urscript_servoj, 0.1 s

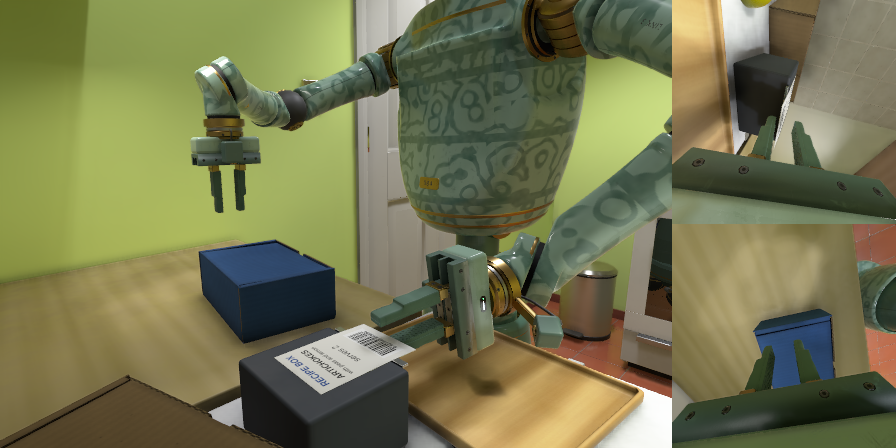R joints 72 12 -66 69 102 -121 -1, 554 -76 165, 1 -1 -100, -100 -5 -1, 28. L joints 49 62 -100 98 -44 -65 66, 509 350 82, 98 -7 -16, 16 -3 99, 24. Torso joints 359. Base. Camera 742 677 279, -47 -86 -20, -88 48 -3
servoj([1.2623, 0.2038, -1.1443, 1.2019, 1.7841, -2.1183, -0.0256]) # right
rq_move(190) # right
servoj([0.8560, 1.0876, -1.7430, 1.7031, -0.7755, -1.1309, 1.1468]) # left
rq_move(199) # left
set_torso([0.359])
set_base([0.000, 0.000, 0.0000])

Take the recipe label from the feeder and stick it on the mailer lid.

servoj([0.8545, 1.0885, -1.7430, 1.7018, -0.7783, -1.1310, 1.1501]) # left
rq_move(245) # left
set_base([0.000, 0.000, -0.0002])
